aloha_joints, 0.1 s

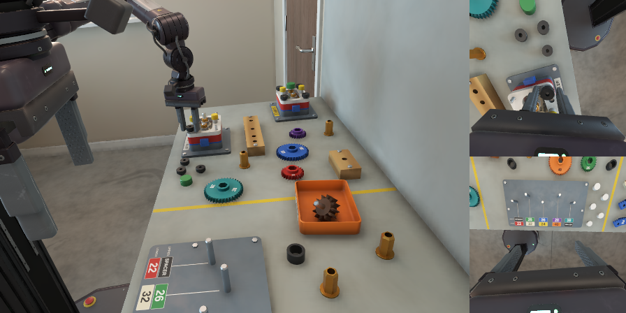R joints 14 137 -9 117 -74 44 113, 339 -437 313, 0 0 -100, 0 -100 0, 110. L joints 106 45 -116 112 -72 5 39, 435 189 87, 0 0 -100, -89 45 0, 34. Torso joints 765. Base. Camera 483 -712 470, 8 87 -49, 99 -14 -9
[1.845, 0.780, -2.028, 1.958, -1.257, 0.083, 0.674, 0.31, 0.246, 2.383, -0.159, 2.035, -1.299, 0.762, 1.971, 1.00, 0.765, 0.000, 0.000, 0.000]

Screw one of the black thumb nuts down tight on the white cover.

[1.831, 0.782, -2.014, 1.955, -1.265, 0.076, 1.177, 0.31, 0.246, 2.381, -0.160, 2.036, -1.297, 0.759, 1.973, 1.00, 0.766, 0.000, 0.000, 0.000]
